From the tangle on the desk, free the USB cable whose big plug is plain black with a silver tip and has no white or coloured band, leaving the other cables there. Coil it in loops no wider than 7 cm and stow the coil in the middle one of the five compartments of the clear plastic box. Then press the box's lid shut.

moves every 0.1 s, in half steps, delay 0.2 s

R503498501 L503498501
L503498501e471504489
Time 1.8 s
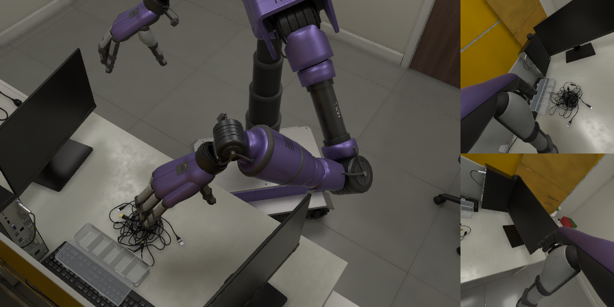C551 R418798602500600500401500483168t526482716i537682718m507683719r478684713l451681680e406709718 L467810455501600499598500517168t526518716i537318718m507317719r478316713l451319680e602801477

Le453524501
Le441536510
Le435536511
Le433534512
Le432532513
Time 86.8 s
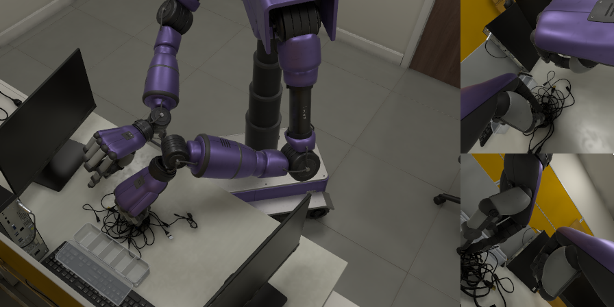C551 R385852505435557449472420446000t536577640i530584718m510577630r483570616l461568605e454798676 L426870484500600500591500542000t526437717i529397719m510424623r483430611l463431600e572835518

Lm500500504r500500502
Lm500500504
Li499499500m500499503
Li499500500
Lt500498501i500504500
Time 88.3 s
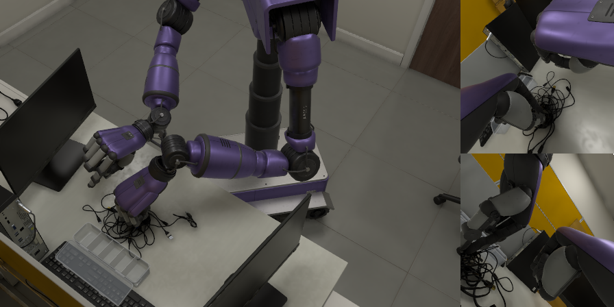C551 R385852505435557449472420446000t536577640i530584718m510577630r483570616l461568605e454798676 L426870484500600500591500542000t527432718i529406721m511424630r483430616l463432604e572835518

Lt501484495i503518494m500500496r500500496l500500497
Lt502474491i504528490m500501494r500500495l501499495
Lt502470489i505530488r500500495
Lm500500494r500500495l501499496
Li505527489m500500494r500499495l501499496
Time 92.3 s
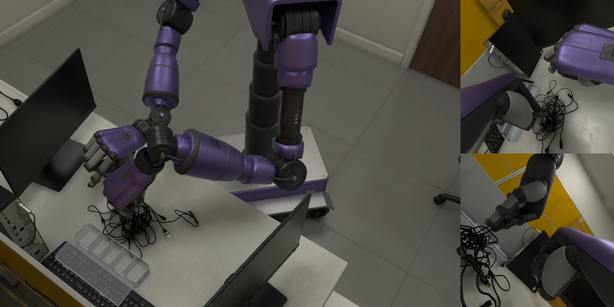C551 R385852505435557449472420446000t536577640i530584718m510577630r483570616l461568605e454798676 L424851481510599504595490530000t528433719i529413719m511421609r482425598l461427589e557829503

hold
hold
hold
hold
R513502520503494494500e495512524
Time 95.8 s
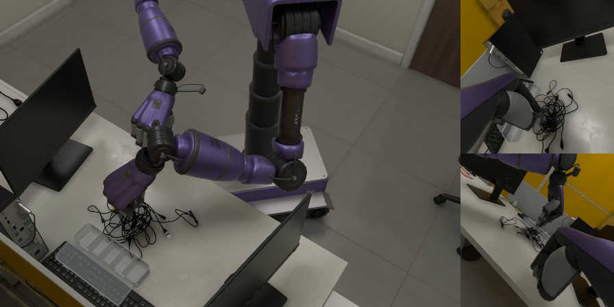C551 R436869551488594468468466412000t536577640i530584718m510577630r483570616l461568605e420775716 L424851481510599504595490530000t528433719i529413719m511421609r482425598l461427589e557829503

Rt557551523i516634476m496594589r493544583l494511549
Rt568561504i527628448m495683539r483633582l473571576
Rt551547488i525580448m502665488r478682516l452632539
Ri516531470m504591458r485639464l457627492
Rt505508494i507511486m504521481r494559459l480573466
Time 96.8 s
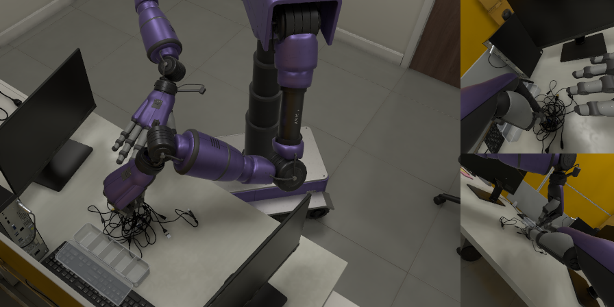C551 R436869551488594468468466412085t620653652i560755663m510774671r460759663l415713649e420775716 L424851481510599504595490530000t528433719i529413719m511421609r482425598l461427589e557829503

R533522456l499504494 L502488499
R534522454503498501500e527526450 L502488499
R536524454l499504494e540550461 L501486502
R535522453501498502500e553568472 L501486502
R536524454e562580477
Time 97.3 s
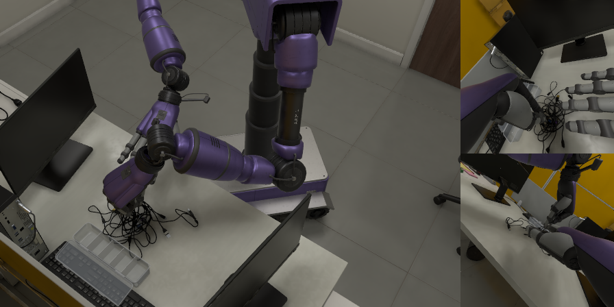C551 R445876539490595472469470410086t620654651i560756662m510775670r460759663l414714647e426780703 L424848481510599503595490531000t528433719i529413719m511421609r482425598l461427589e556829502

R534522454498500501500e565578477
R528518457e562570479
R517514461497500502500e554556481
R507506467e548548487
R498502471e543542492
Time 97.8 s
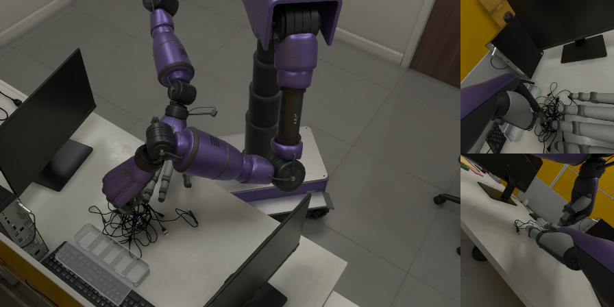C551 R451882528491596474471473408086t620654651i560756662m510775670r460759663l414714646e440796695 L424848481510599503595490531000t528433719i529413719m511421609r482425598l461427589e556828502

R494498473e541536491
R493500474e540534489
R492500473e538528486
R492500473e528514480
R492498473e516500475
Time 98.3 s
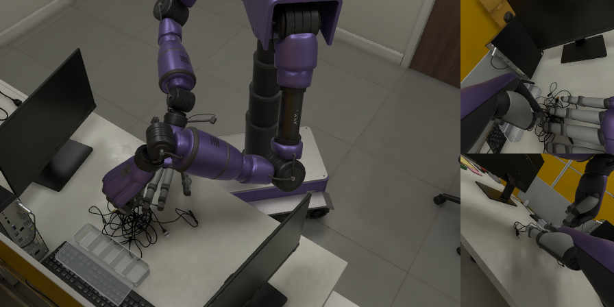C551 R449882520491596474471472408086t620654651i560756662m510775670r460759663l414714646e450803690 L424848481510599503595490530000t528433719i529413719m511421609r482425598l461427589e556828502

R492498473
R493498472
R493498474
R493496474
R492496477
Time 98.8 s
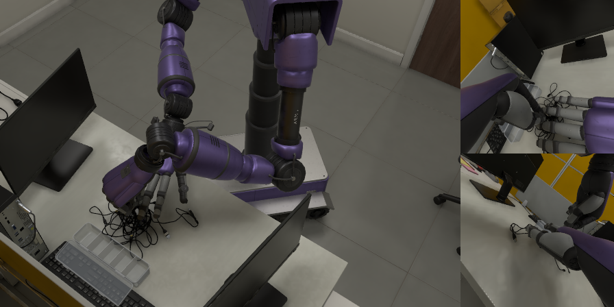C551 R447883512491596473471472409085t620654651i560756662m511774671r460759663l414714646e454802683 L424848481510599503595490531000t528433719i529413719m511421609r482425598l461427589e556828502

R497496486
Rm498501499
hold
Rm497501498r500501498
Rr500502497
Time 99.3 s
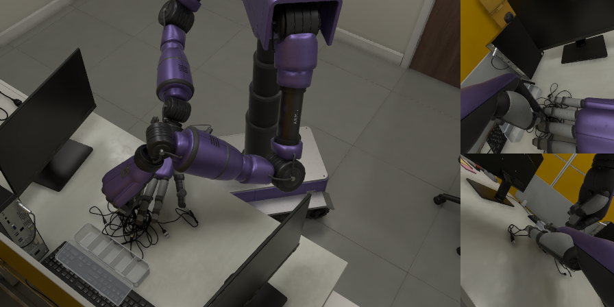C551 R446883509491596473471471409085t620654651i560756662m512775671r459757665l414714646e455802680 L424847481509600503595490531000t528432719i529412719m511421609r482425598l461427589e556828502

hold
Rm497502498r501503496
Rm497502499r501503496
Rm496502498
hold
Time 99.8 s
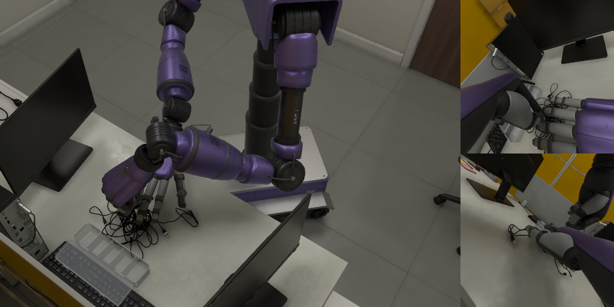C551 R446883509491596473471471409086t620654651i560756662m509775671r460757665l414714646e455802680 L424847481509600503595490531000t528433719i529412719m511421609r482425598l461427589e556828502

Rm499504495r500504495
hold
R500502500m500504495r500503495 L505498502500500500500
R500510500m500504494r500503495 L506490503499500503500
R501516502m500502496r501501498 L506486503498500505500
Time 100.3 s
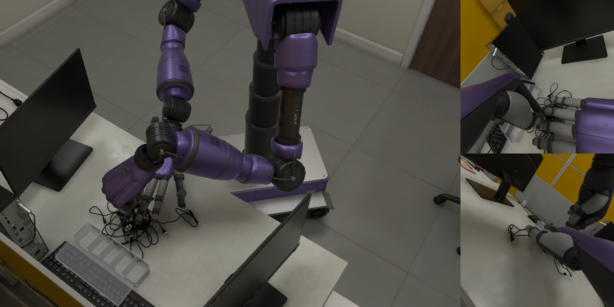C551 R446883509491596473471471409086t620654651i560756662m509776669r460760662l414714646e455802680 L424847481509600503595490531000t528432719i529412719m511421609r482425598l461427589e556828502

R504520503m499499502r500504494 L505484502498500505500
R505522502m501496505r500504493 L503482501498500505500
R504520503m501497505 L503482501498500505500
R502518503r499502497 L505484502
R504518503 L505482502498500505500
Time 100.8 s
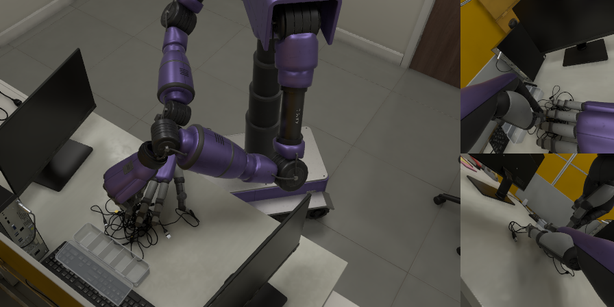C551 R445889509490596472471471409086t620654651i560756662m509776670r460759664l414714646e458804680 L424843481504600501595496531000t528433719i530413719m511421609r482425598l461427589e559829503

R503518501 L503482501498500505500
R503518501r500501498 L504484500498500505500
R504512503m500499501 L503488501
hold
R503498501502500499500r500503495
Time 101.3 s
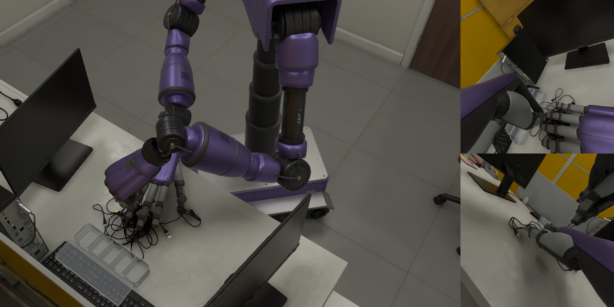C551 R445893509490595472471470409086t620654651i560756662m510775670r459758665l414714646e460805680 L424840481500600500595500531000t528433719i530413719m511421609r482425598l461427589e561829503

R503500501r500504493
Rr500505490
hold
Rr500505491
Rr501501498 L503498501
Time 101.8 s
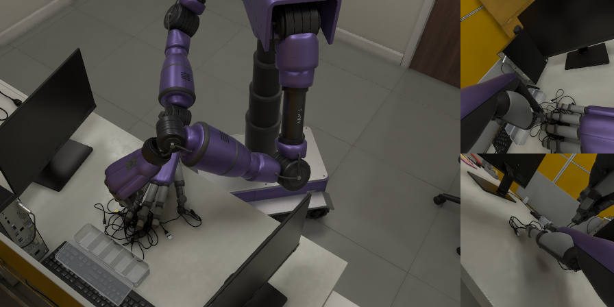C551 R445893509491596472471470409085t620654651i560756662m510775671r459761658l414714646e460805679 L424840481500600500595500531000t528433719i530413719m511421609r482425598l461427589e561829503

Rr500499503
Rr500496508
Rr500496508
Rr500497505
Rr501498503
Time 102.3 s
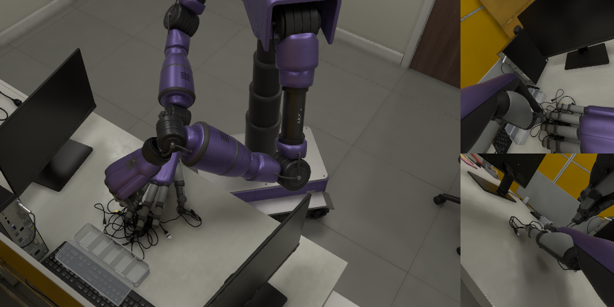C551 R445893509491596472471471409085t620654651i560756662m510775671r459760662l414714646e460805679 L424840481500600500595500531000t528433719i530413719m511421609r482425598l461427589e561829503

hold
hold
hold
L504482503498502505500
Rr500499501 L506468503497502511500
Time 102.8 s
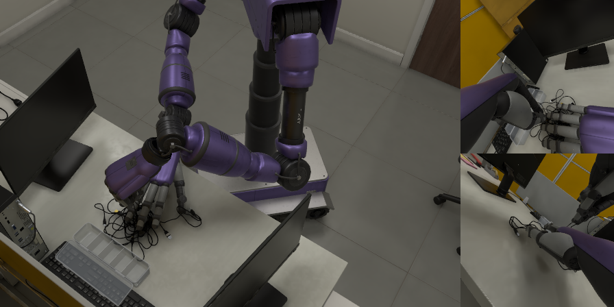C551 R445893509491596472471471409085t620654651i560756662m510775671r460759663l414714646e460805679 L424840481500600500595500531000t528433719i530413719m511421610r482425598l461427589e561829503

L509460504496502514500
L509460504496500514500e494506510
Rr501498501e489484488 L507460505495500512500
L507460505497502511500
L507460505497502511500
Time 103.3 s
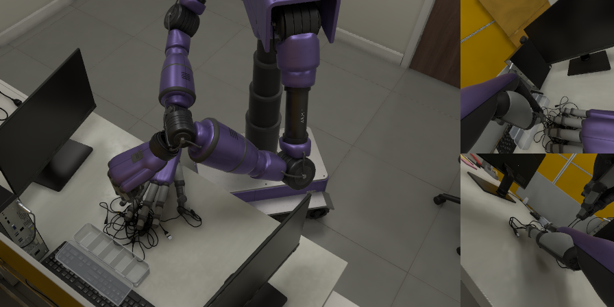C551 R445893509490595471471470409086t620654651i560756662m510775670r459760662l414714646e460806680 L425831482489599497595512529000t528433719i530413719m511421609r482425598l461427589e566830506

Rr501498504 L508462502497502511500
Rr502496506 L506460503496502514500
Rr502496507 L507460505496502514500
Rm498500501r502495507 L508460507497502511500
Rr502495508 L507458505497502511500
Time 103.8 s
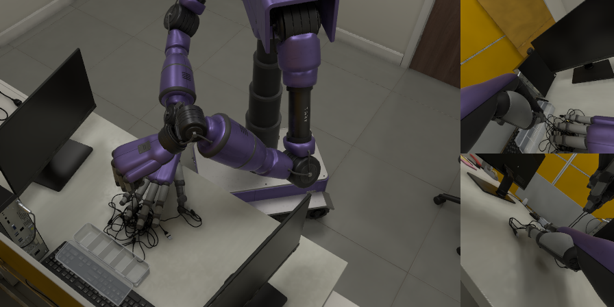C551 R445892509489595470471468410086t620654651i560756662m511775670r459761660l414714646e460806680 L426821483477597493593524527000t528433719i530413719m511421609r482425598l461427589e571831508

Rr502493509 L507458505498502513500
Rr502493510 L509458504498502513500
Rr502493509 L509458504497502511500
Rr502494508 L507464505497500511500
Rm498500499 L505478502
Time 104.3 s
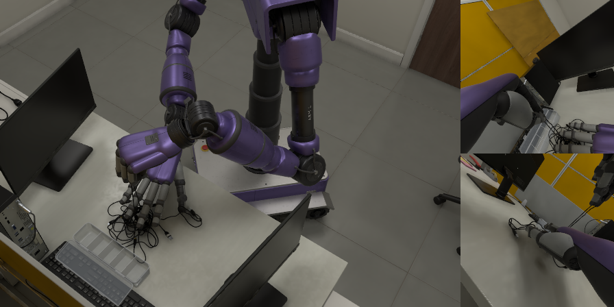C551 R445892509489594469471467410085t620654651i560756662m511774672r459757666l414714646e460807681 L426811484466593491590536524000t528433719i530413719m511421609r482425598l461427589e575831510

Rr502498503 L504490500499500503500
Rm498501497
Rm498504493r502499502
Rm498505491r502499501
Rm498506490r502499501
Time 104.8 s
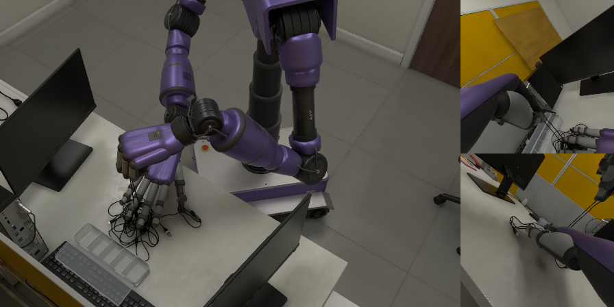C551 R445892509489595470471468410084t620654651i560756662m510772674r460757666l414714646e460806680 L426809484464593490590538524000t528433719i530413719m511421609r482425598l461427589e576832511

Rm499507489
Rm499507487r502499501 L503496501
Rm499507487r502499501
Rm499507487
Rm499507487r502499502
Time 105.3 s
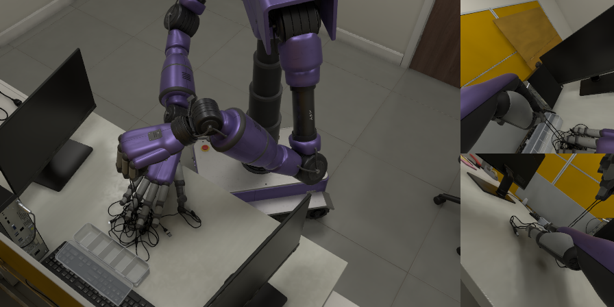C551 R445892509490595471471469410087t620654651i560756662m510777667r460758664l414714646e460806680 L426809484464593490590538524000t528433719i530413719m511421609r482425598l461427589e576832511

Rm499506488
Rm499506488
Rm499505489
Rm499505490
Rm499504491
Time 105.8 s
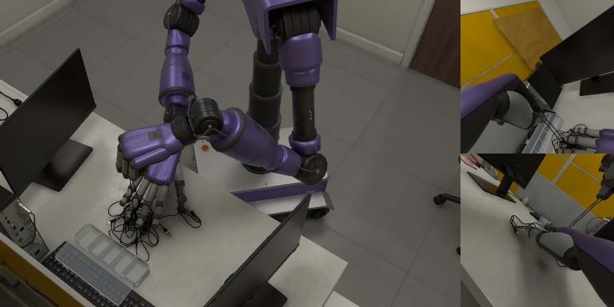C551 R445893509490595471471470409089t620654651i560756662m509781661r460759663l414714646e460805680 L426809484464593490590538524000t528433719i530413719m511421609r482425598l461427589e576832511

Rr501498503
hold
Rm500504492
Rr501498504 L504492503
Rm500503492 L506480503499502507500
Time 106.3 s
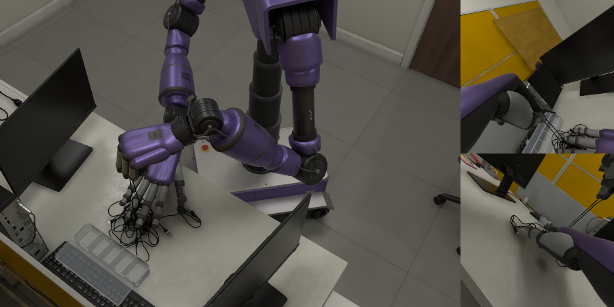C551 R445893509490595471471470409089t620654651i560756662m509781661r460759663l414714646e459805680 L426809484464593490590537524000t528433719i530413719m511421609r482425598l461427589e576832511

L506470503498502513500
Rm500503493 L508468502496502514500
Rm500503493r500499501 L506466503496502514500
Rm500502494 L506466503496502514500
Rm500502495 L506466503497502515500
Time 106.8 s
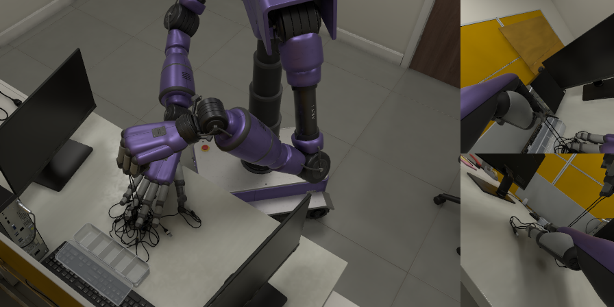C551 R445892509489595470471468410089t620654651i560756662m509782659r461758665l414714646e460806680 L427803484456589489586546521000t528433719i530413719m511421609r482425598l461427589e580832514

Rm500501497r499502497 L508464502497502515500
Rm501500498r499503495 L508464502497502515500
Rm501500499r499504494 L508464502496500514500
Rm501499499r500504494 L507464505496500514500e487510518
Rm500499499r500505492 L507464505497502515500e489508518
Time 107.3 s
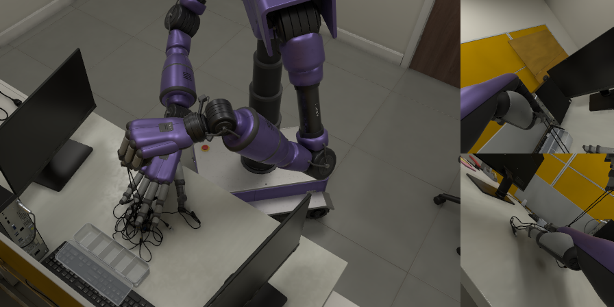C551 R445892508489594469471467410089t620654651i560756662m510783659r460756667l414714646e460807681 L427795484444582487580557518000t528433719i530413719m511421609r482425598l461427589e585833518

Rm500499500r500505492 L506466503497502515500e491506512
Rm500498501r500505492 L507468501498502513500e489508504
Rm500498501r500504491 L507472501499502510500
Rm501498502r500505490 L505480502499500507500
Rm501494506r500504491 L505488502
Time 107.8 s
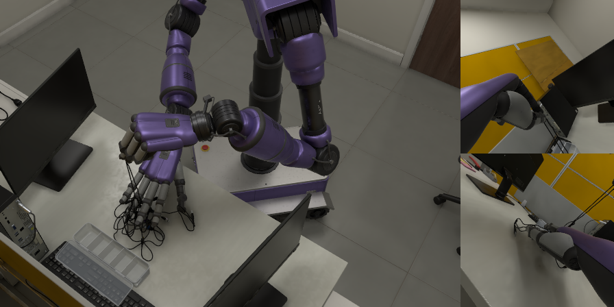C551 R445891508488594468471466411090t620654651i560756662m510784657r459760661l414714646e461807681 L427788485436575487574566515000t528434719i530413719m511421609r482425598l461427589e589834522

Rm500495507r501501498
Rm500495508r501500501
Rm500493511r501498504
Rm500493512r501498505
Rm500491514r501497505
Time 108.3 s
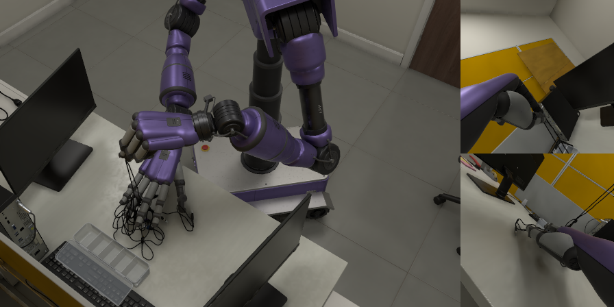C551 R445891508489594469471467410089t620654651i560756662m510782658r459763655l414714646e460807681 L427787485434574486573567516000t528434719i530413719m511421609r482425598l461427589e589834523

Rm500490516r501497506
Rm500488518r500497506
Rm500487519r500497505
Rm500487517r500497505 Lt501466488
Rm501488515 L505490502498500501500
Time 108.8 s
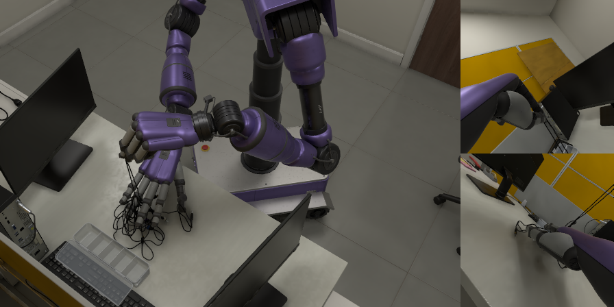C551 R445891508489594468471466410086t620654651i560756662m509777668r460760663l414714646e460807681 L427788485435574487573567516000t529434719i530414719m511421609r482425598l461427589e590834524

Rm501490513
Rm501492510
Rm501492510
Rr501500500
Rm501496504r501500499
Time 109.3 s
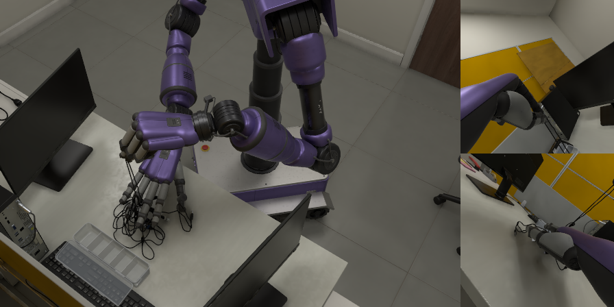C551 R445890508488594467471465411084t620654651i560756662m510771676r460758665l414714646e461807682 L427787485435574486573567515000t529436720i530416718m511421609r482425598l461427589e590834524

Rm501497503
Rm501499501
Rm501501498r500501499
Rm501501497
Rm501501497
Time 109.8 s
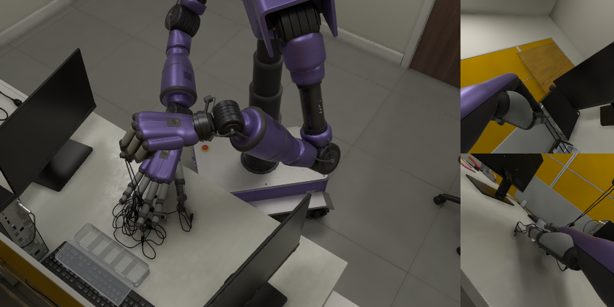C551 R445891508488594468471466411084t620654651i560756662m510772675r460759663l414714646e461807682 L427787485435574486573567515000t529436720i530416718m511421609r482425598l461427589e590834524

Rm501502496
Rm501503494
Rm501504493
Rm501504492
Rm501504492
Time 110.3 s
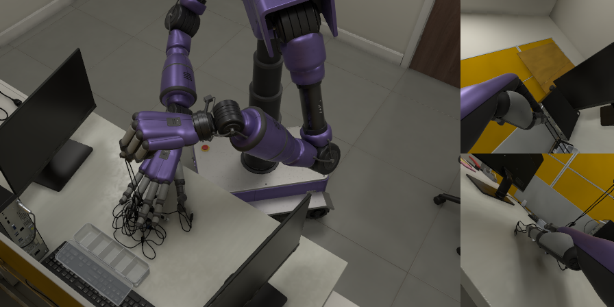C551 R445891508489594468471466410086t620654651i560756662m510775670r460759663l414714646e460807681 L427787485434574486573567515000t529436720i530416718m511421609r482425598l461427589e590834524

Rm500504492
Rm500504492
Rm500503493r500499502
Rm500503494
Rm500502494
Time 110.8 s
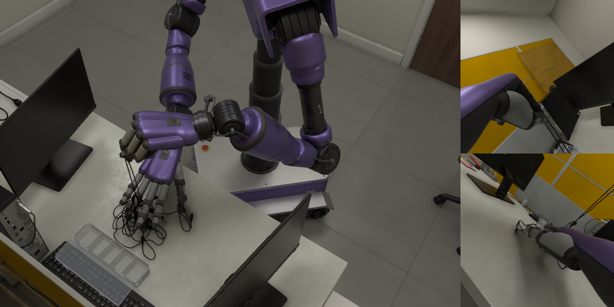C551 R445892508489595469471467410088t620654651i560756662m510780663r460760662l414714646e460807681 L427787485434574486573567515000t529436720i530416718m511421609r482425598l461427589e590834523

hold
Rm500502495
Rm500502495
Rm500502495r500498503
L498504501501502497500
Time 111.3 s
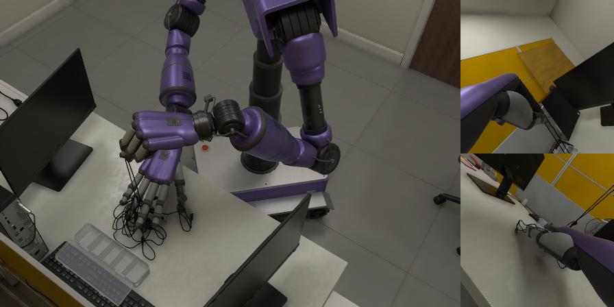C551 R445892508489595469471468410088t620654651i560756662m510781662r460760662l414714646e460806681 L427787485434574486573567515000t529436720i530416718m511421609r482425598l461427589e590834523

L489518504501502490500
L478532506503502485500
Rm500503493 L475538505504502482500
Rm500504492 L475540509504504482500
Rm500504491r501500499 L474544510503504485500
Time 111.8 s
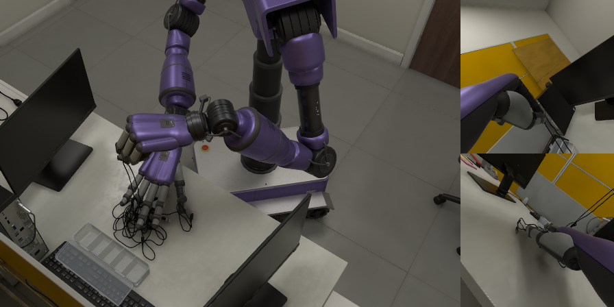C551 R445893509491596472470470409088t620654651i560756662m510779665r460757666l414714646e459805680 L422795486443582489580558515000t528435720i530415718m511421609r482425598l461427589e583833518

Rm500505490r501501498 L468548513503504485500
Rm500504491r501502496 L464550518505504484500
Rm499500500r500506491 L460550522505504484500
Rm500498502r499507489 L456550527503506485500e423502490
Rm500498503r499507488 L450550530502506487500e424502495
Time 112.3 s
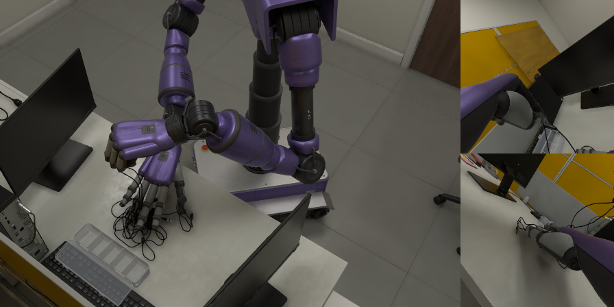C551 R445893509491596473470471409087t620654651i560756662m510779665r461754670l414714646e459804679 L414807491455589493588545514000t528435720i530415718m511421609r482425598l461427589e572832511

Rm500499500r499509485 L449550531502504487500e426502495
Rr499510483 L450550530502504487500e428500499
Rr499510482 L453548531500504488500e429500503
Rm499503493r499509483 L453550531501506490500e431500504
Rm499506490r499507485 L455556530503506489500e436500508
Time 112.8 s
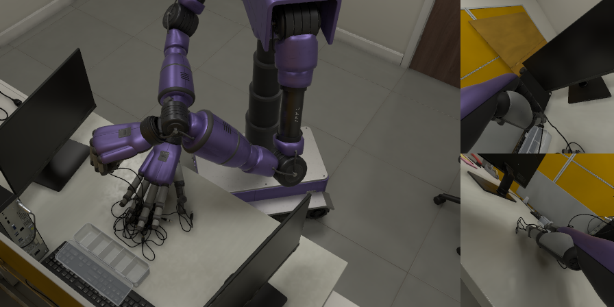C551 R445893509491596472471471409084t620654651i560756662m510771675r460761661l414714646e459804679 L401821499468595496594532511000t528435720i530415718m511421609r482425598l461427589e556832510

Rm499505490 L457556526501504490500e444498511
Rr500500499 L465556524502504492500e454500512
Rm500498503r501499503 L472558520502504495500
Rm500498505r501498506 L479560516502504495500
Rm500498506r501498506 L483560514502504495500
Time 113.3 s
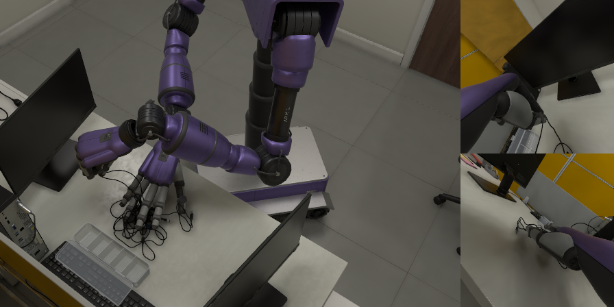C551 R446893509491596473471471409087t620654651i560756662m509778664r459766649l414714646e459805679 L390837505479598498598521507000t528435720i530415718m511421609r482425598l461427589e545832512

Rm500498504r501497506 L486560512501504497500
Rr501497506 L486562512501504497500
Rm500498502r501497506 L488564511500504496500
Rm500499501r501497505 L487562510500502496500
Rr501496505 L487562510500502496500
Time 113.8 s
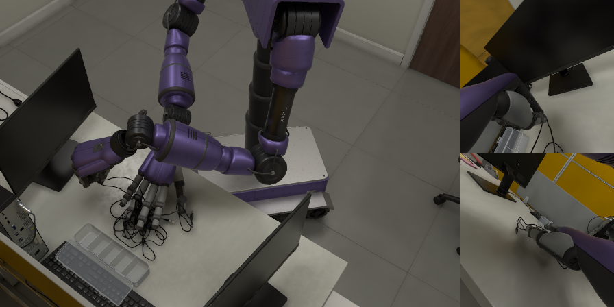C551 R445893509491596472470471409085t620654651i560756662m510774671r459762660l414714646e459805679 L385856508487599499599513503000t528435720i530415718m511421609r482425598l461427589e542832513

Rr501498502 L488562511500504496500
Rm500501500r501501498 L488562511503504496500
Rr500505492 L488556511501502497500e472502520
Rr501505492l499504495 L491544509501502497500e472502520
Rr501506490l499504493 L493528508e476500514
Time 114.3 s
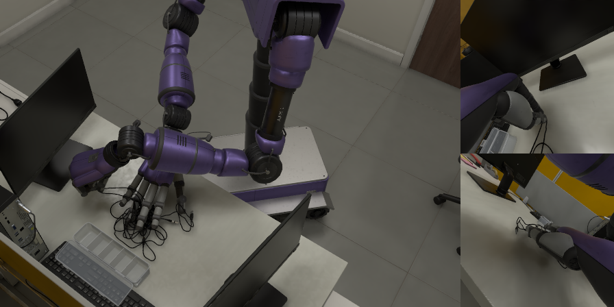C551 R445893509491596472470471409085t620654651i560756662m510775671r459754670l414714647e459805679 L382871510493600500600507500000t528436720i530415718m511421609r482425598l461427589e538832515

Rr502507489l499503494
Rr502508487l500502496
Rr502509485
Rr502510484l501501499
Rm499500500r502510483l502501500
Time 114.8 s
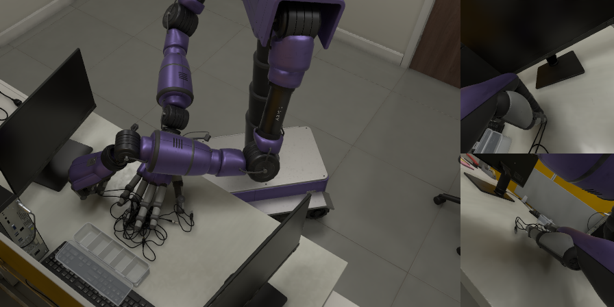C551 R445894510494596472468472410086t620654651i560756662m510775671r459757666l412717642e459804679 L381874511494600500600506499000t528436720i530415718m511421609r482425598l461427589e537832516

Rr502509483
Rr502508485
Rm500499501
Rr503504492
Rr504498503
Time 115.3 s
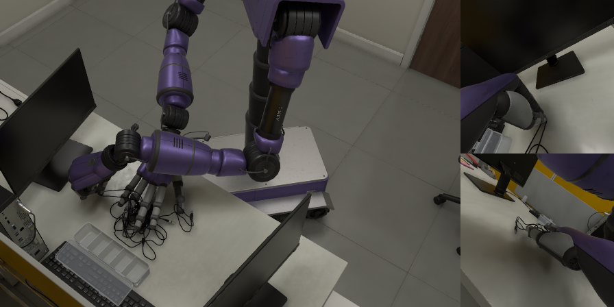C551 R445894510495596473467472410086t620654651i560756662m509776670r458766650l415717642e459804679 L381874511494600500600506499000t528436720i530415718m511421609r482425598l461427589e537833516

Rm501499501r505497506
Rr504499504l499500500
Rr504500503
Rr503502500
Rr504499504l500500501
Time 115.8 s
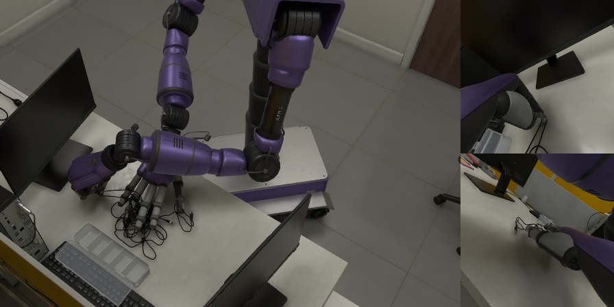C551 R445894510494596473468472409085t620654651i560756662m511774671r459763655l414717642e459804679 L381874511494600500600506499000t528435720i530415718m511421609r482425598l461427589e537833516

Rm499501500r503498504
Rr503497505
Rm498501500r503498504
Rr502498503
hold
